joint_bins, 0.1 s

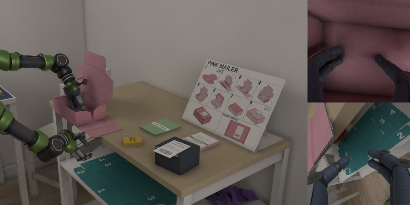R joints 7 -14 58 125 -53 4, 433 -163 755, 77 12 -63, -36 -73 -58, 34, tips 0 -26 145, 12 26 146, -12 25 147. L joints -5 12 67 41 -70 75, 572 115 821, 25 2 -97, -6 -100 -4, 60, tips 0 39 145, 12 -38 146, -12 -38 146. Torso joints 756. Base. Camera -295 -1386 1481, 63 70 -35, 74 -67 0

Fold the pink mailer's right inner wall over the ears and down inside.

129 129 126 128 127 128 70 128 128 128 128 128 128 128 128 128 128 128 128 128 128 128 134 128 128 128 128 128 128 128 128 128 128 128 128 128
